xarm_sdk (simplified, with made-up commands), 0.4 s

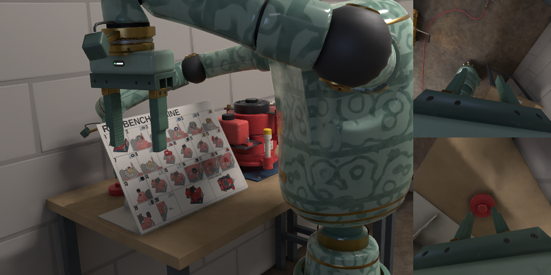R 575 -364 828, 0 0 -100, 18 -98 0, 40. L 470 403 1112, 0 0 -100, 79 -61 0, 64. Base. Camera 440 1032 1263, -10 -97 -24, -99 12 -5
right.set_servo_cartesian([575.4, -364.4, 828.1, 180.0, 0.1, 10.2])
right.set_gripper_position(311)
left.set_servo_cartesian([469.7, 403.0, 1111.7, 179.8, 0.0, 52.1])
left.set_gripper_position(495)
base.move(0.0, 0.0, 0.0)

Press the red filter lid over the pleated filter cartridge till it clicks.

right.set_servo_cartesian([575.3, -364.6, 804.3, 179.7, -0.5, 10.3])
left.set_servo_cartesian([469.8, 403.1, 1111.5, 179.8, 0.0, 52.1])
